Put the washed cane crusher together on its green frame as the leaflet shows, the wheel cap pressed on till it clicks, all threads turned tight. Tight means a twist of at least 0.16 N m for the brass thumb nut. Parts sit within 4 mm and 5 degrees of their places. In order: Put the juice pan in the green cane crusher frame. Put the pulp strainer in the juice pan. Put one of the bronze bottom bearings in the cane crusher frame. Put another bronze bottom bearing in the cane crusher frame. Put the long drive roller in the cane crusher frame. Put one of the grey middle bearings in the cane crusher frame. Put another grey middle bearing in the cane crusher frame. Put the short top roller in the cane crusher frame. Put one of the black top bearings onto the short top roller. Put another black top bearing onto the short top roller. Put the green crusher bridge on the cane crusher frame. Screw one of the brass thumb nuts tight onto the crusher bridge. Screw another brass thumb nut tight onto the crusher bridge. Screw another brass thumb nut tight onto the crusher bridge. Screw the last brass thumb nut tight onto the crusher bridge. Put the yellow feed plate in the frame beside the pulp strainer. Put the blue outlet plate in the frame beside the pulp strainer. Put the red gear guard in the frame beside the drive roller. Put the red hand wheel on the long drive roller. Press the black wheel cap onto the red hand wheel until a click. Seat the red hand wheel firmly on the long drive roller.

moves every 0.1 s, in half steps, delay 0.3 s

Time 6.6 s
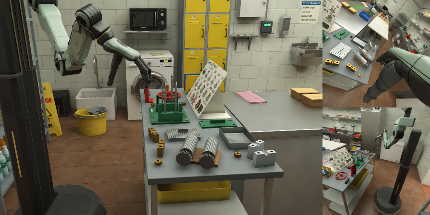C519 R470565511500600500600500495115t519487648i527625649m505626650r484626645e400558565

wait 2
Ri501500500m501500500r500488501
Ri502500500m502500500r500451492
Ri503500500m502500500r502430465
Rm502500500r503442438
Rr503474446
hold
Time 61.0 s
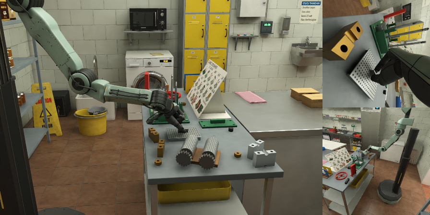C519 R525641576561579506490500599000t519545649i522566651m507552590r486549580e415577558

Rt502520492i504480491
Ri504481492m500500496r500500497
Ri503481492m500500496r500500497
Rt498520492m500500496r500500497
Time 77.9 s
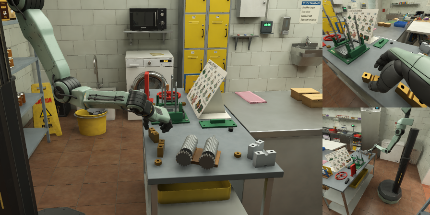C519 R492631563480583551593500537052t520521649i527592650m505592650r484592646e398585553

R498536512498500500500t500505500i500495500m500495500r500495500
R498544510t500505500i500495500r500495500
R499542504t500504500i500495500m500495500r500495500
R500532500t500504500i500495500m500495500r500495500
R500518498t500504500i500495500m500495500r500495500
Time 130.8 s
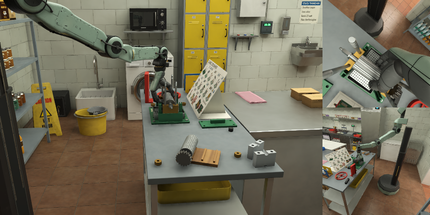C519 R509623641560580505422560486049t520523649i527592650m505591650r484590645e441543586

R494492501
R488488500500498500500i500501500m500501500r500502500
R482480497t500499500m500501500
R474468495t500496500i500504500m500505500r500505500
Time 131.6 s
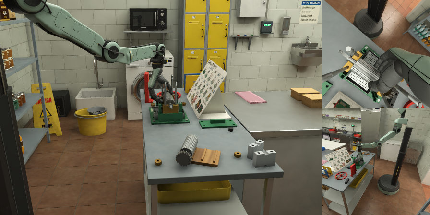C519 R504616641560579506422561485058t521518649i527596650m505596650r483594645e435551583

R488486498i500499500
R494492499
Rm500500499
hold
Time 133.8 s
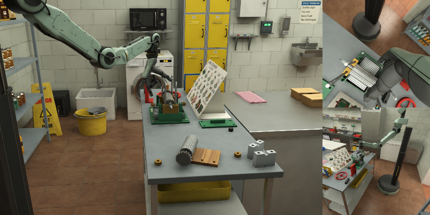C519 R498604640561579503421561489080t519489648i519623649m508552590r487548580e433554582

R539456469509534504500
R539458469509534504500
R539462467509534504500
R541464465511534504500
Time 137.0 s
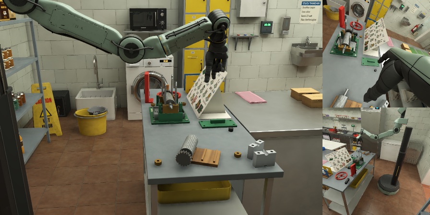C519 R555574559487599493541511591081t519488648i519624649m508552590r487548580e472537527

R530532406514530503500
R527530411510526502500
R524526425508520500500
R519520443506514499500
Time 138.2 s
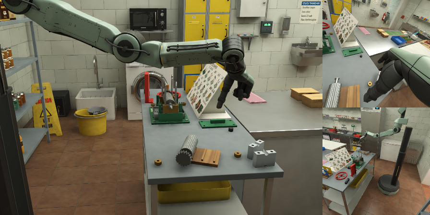C519 R568587520484597519575500566081t519488648i519624649m508552590r487548580e473532502

hold
B503500500
B512500500
B526500500
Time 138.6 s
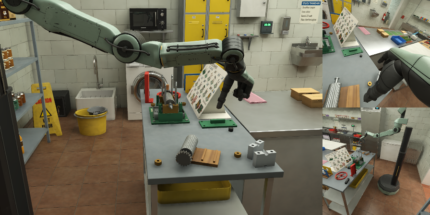C519 R568587520484597518575500566081t519488648i519624649m508552590r487548580e473532502

B538500500
B546500500
B549500499
B547500499
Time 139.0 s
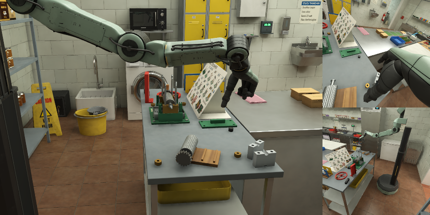C519 R577586521485597518575499566081t519488648i519624649m508552590r487548580e483532504

B540500499
R494494499 B528500500
B514500500
hold
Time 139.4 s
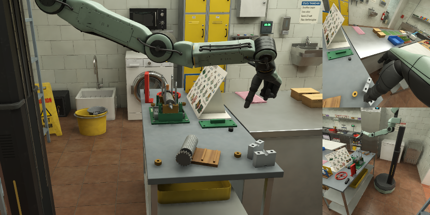C519 R599587524484597518575500566081t519488648i519624649m508552590r487548580e503532506

hold
hold
hold
hold
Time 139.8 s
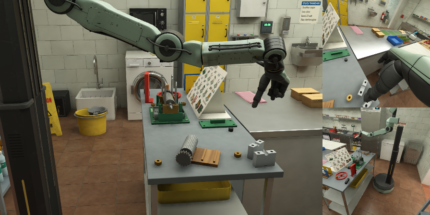C519 R601586524484597518575500566081t519488648i519624649m508552590r487548580e507532506

hold
R498500500
R496506499e500510500
R498520500e500524500
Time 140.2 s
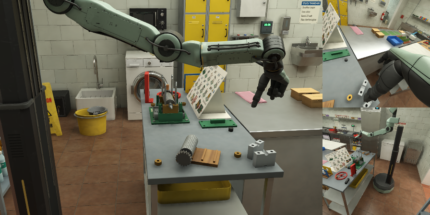C519 R602587524484597518575500566081t519488648i519624649m508552590r487548580e507532506

R502536500e500536500
R504546501e500540500
R502554500e500542500
R498550500e500544500
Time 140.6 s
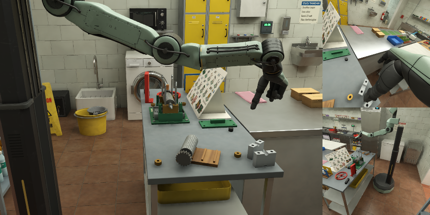C519 R601591524484597518575500566081t519488648i519624649m508552590r487548580e507536506

R498542500e500544500
R500542500e500542500
R500544500e500542500
R500540500e500542500
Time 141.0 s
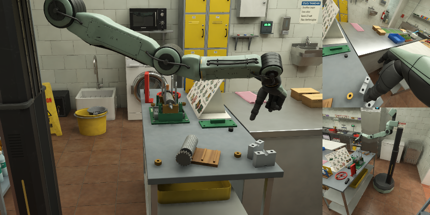C519 R601601524484597518575500566081t519488648i519624649m508552590r487548580e507543506

R500540500e500542500
R500540500e500542500
R500540500e500542500
R500540500e500542500
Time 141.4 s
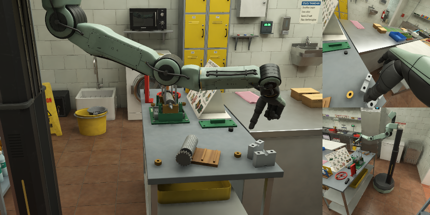C519 R601610524484597518575500566081t519488648i519624649m508552590r487548580e507553506

R500540500e500542500
R500538500e500542500
R500530500e500542500
R500518500e500530500
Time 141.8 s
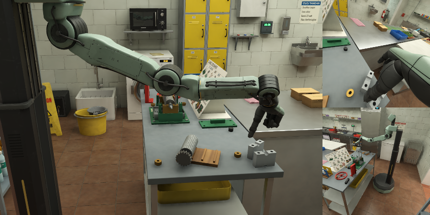C519 R601620524484597518575500566081t519488648i519624649m508552590r487548580e507562506

Re500510500
hold
hold
hold
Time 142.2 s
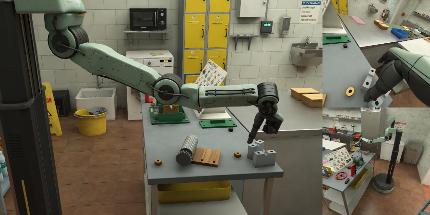C519 R602625524484597518575500566081t519488648i519624649m508552590r487548580e507570506

hold
hold
hold
hold
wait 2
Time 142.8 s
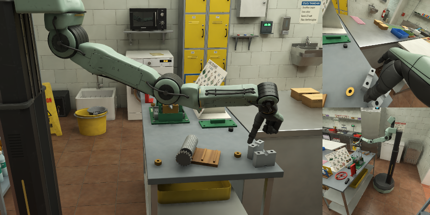C519 R601625524484597518575500566081t519488648i519624649m508552590r487548580e507570506

R500504502t500502501i500498501
R497520507t500508501i500491501
R493536513t500509501i500491501
R494546511t500506500i500494500
R499546506500502500500t500504500i500495500
R500536502t500504500i500494500
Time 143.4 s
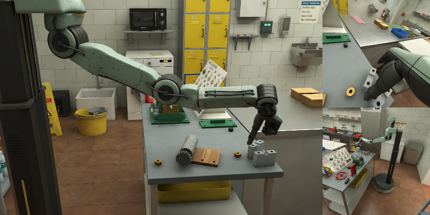C519 R601628525484597518575500566072t519494649i520617650m508552590r487548580e506571506

R500520500500500500500t500505500i500494500
Rt500505500i500494500
Rt500505500i500494500
R500500500t500505500i500494500
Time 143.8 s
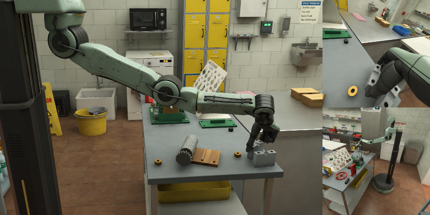C519 R600637526484597519575500566061t519501649i520609650m508552590r487548580e506571507

Rt500505500i500499500
Ri500495500
Rt500511500i501487500m500500497r500501497
Rt501519500i502478499m500499496r500500496
Rt501521500i502477499m500500496
Rt501523499i502476498m500500496r500500497
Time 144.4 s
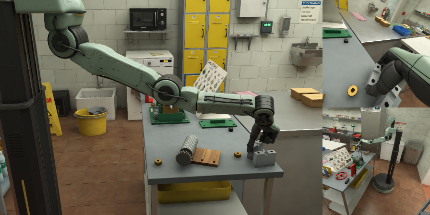C519 R600637526484597519575500566054t520506649i519605650m508552590r487548580e506571507

Rm500500496r500500497
Rm500500496r500500497
Rm500500496r500501497
Rm500500496r500501497
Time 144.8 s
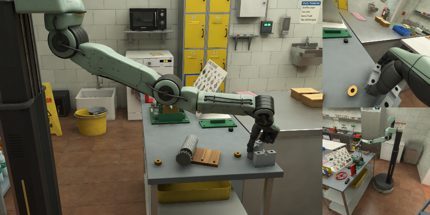C519 R601637526484597518575500566052t520506649i520603650m508552583r487548574e506571507

hold
R500502500m500501497r500501497
R502502500
hold
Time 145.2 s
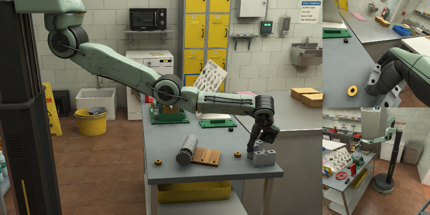C519 R601637526484597518575500566052t520506649i520603650m508552578r487549571e506571507

Rm500501499r500502499
hold
hold
R500486500
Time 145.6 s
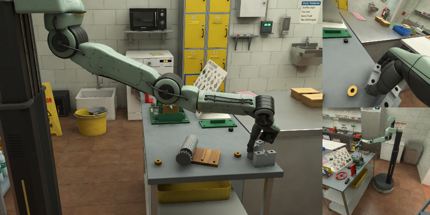C519 R601637526484597518575500566053t520506649i520603650m508554576r487551568e507570507

R500470502
R493462513
R485462526500502500500
R477468534500502500500
R471474543500502500500
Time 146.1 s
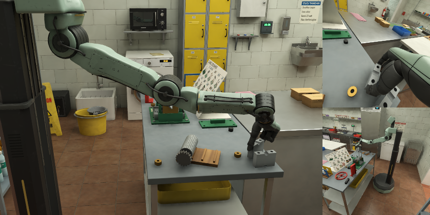C519 R601635526484597518576500566053t520506649i520603650m508554576r487552568e506572507

R466482553500504500500
R463486558498504498500
R457484567498504498500
R451484576500506498500
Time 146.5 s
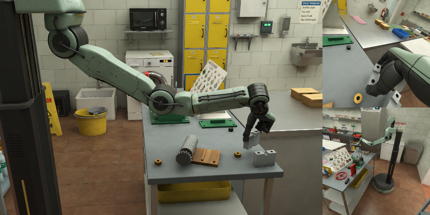C519 R596628533485597518577500564053t520506649i520603650m508554576r487552568e500584512

R446484583500506498500
R445484587498508498500
R445482587499508496500
R445482587499508496500
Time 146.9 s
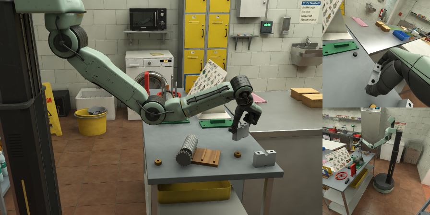C519 R586624550489598518580498560053t520506649i520603650m508554576r487552568e489600522

R445484587499508496500
R445484587499508496500
R443484587501508496500
R443482587501508496500
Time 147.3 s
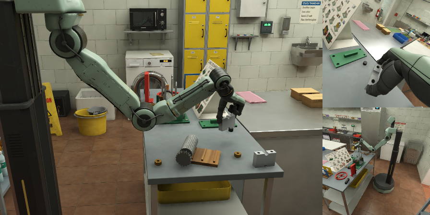C519 R574621570494598517584496555053t520506649i520603650m508554576r487552568e479609532

R445482587498508498500
R445482587498508498500
R445484587501508496500
R443484585501508496500
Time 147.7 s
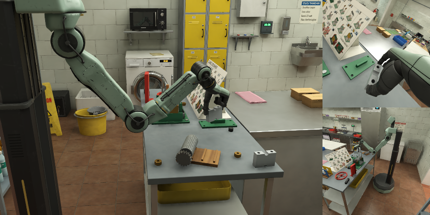C519 R561617589498599517587493549053t520506649i520603650m508554576r487552568e470613542

R451484576501506496500
R459486566
R468490549500502498500
R475492538
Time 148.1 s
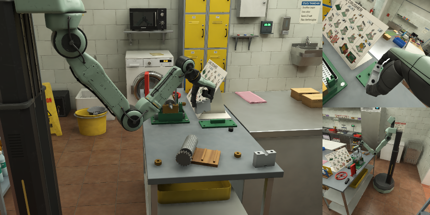C519 R550614608503599517590490543053t520506649i520603650m508554576r487552568e463615551

R481494527
R489496516
R495496507
hold
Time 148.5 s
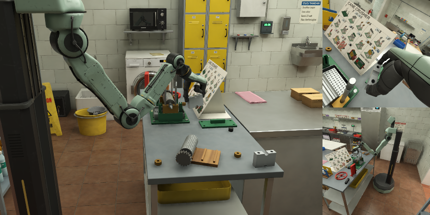C519 R544613617504598517590489542053t520506649i520603650m508554576r487552568e461615555

hold
R500498500500502500500
hold
hold
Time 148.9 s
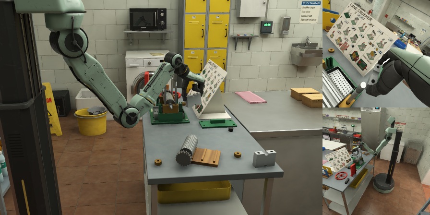C519 R542612620504598517590489542053t520506649i520603650m508554576r487552568e461615556

hold
R500490498e500492500
R500478498e500480500
R500462500e500466500
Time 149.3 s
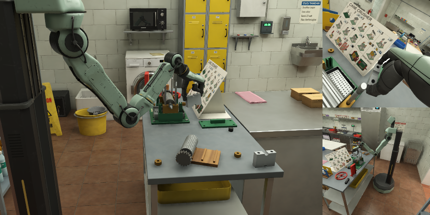C519 R542612620504598517591489541053t520506649i520603650m508554576r487552568e460615556

R498452500e502458500
R498446500e506454503
R500452500e504458503
R500458500e502460500
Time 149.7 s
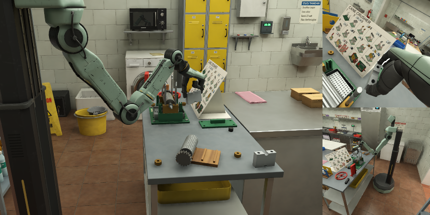C519 R542606620504598517591489541053t520506649i520603650m508554576r487552568e461611556

R500458498e500460500
R500456498e500458500
R498456500e500458500
R498458500e500460500
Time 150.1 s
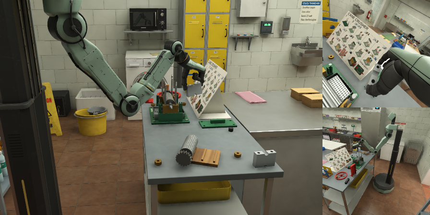C519 R542596620504598517591489541053t520506649i520603650m508554576r487552568e461602557

R500462500e498462498
R500470500e495464495
R500484500e495478495
hold
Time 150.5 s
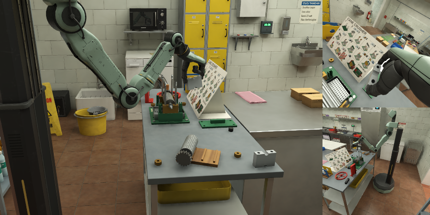C519 R542587620504598517591489541053t520506649i520603650m508554576r487552568e461592557

hold
hold
hold
R498482498
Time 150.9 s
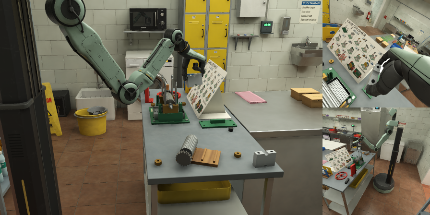C519 R542585620504598517591489541053t520506649i520603650m508554576r487552568e460588556

R496466501
R487456514502502498500
R472458529507506497500
R452472550511512496500
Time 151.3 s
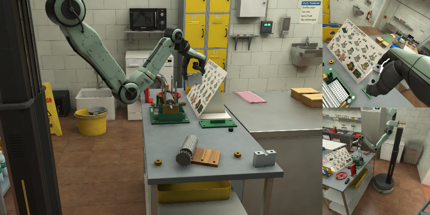C519 R542581620504598517591489541053t520506649i520603650m508554576r487552568e462586557

R435486565515518497500
R429492574514520503500
R431492576513522508500
R437490576506520513500
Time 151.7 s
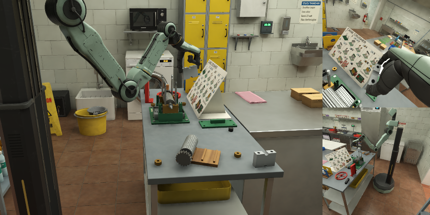C519 R533576630508597524593484532053t520506649i520603650m508554576r487552568e456587562

R439488574499518518500
R445488567497516518500
R451492556495512515500
R462502542494506509500
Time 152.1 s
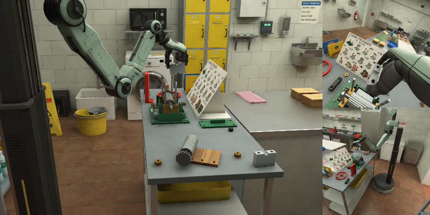C519 R520574645505596528598490518053t520506649i520603650m508554576r487552568e451586570

R474510530497502504500
R487514516500500502500
R495510505
R498506500
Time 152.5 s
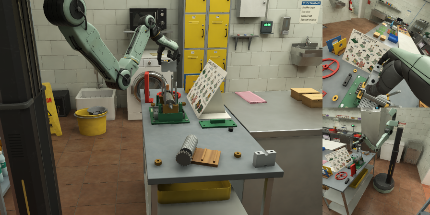C519 R510574657498597525600499510053t520506649i520603650m508554576r487552568e449579581

hold
hold
hold
hold
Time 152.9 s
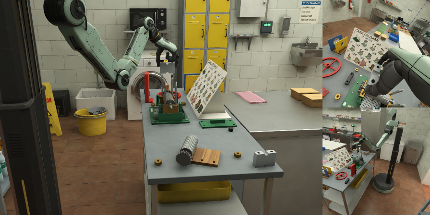C519 R509577658498597525599500510053t520506649i520603650m508554576r487552568e448580581

R500502498500502500500
R500506498
R500510500
R500510500
R498510500
R498508498
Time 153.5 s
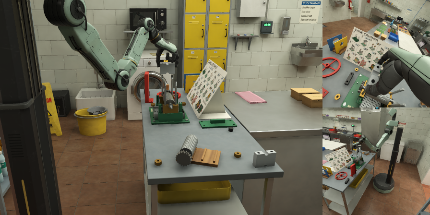C519 R509578658498597525600500509053t520506649i520603650m508554576r487552568e448580581

R500508498
R500508500
R500508500
R500508498
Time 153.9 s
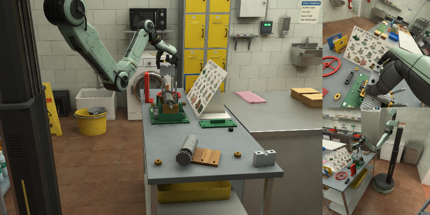C519 R509580658498597525600500509053t520506649i520603650m508554576r487552568e447582580

R500508498
R500510500
R498510500
R498510498
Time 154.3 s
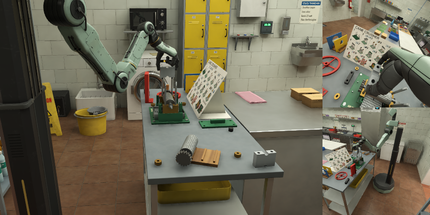C519 R509583658498597525600500509053t520506649i520603650m508554576r487552568e446582579

R500508498
R500508500
R500508500
R500508500
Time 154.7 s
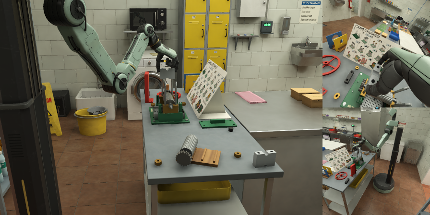C519 R509586658498597525600500509053t520506649i520603650m508554576r487552568e445583578

hold
hold
hold
R500512498
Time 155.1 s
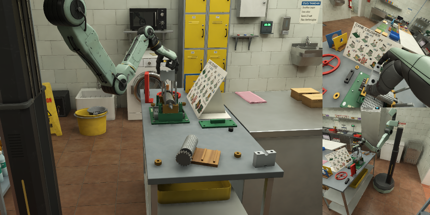C519 R509588658498597525600500509053t520506649i520603650m508554576r487552568e445584577

R500526498
R500536498
R500538500
R498542500
